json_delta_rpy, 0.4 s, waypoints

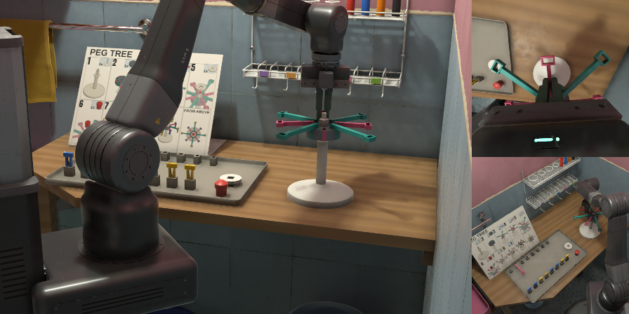R 608 145 183, -1 0 -100, 87 -50 -1, 6. Base. Camera -300 -1208 609, 43 85 -31, 90 -45 1

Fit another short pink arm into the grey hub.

{"arm": {"position": {"x": 0.1, "y": 0.1, "z": 0.6}, "rotation": {"roll": 0.1, "pitch": 0.0, "yaw": 0.0}, "grip": 0.22}, "base": {"forward": 0.1, "left": -0.1, "turn_left": 0.0}}
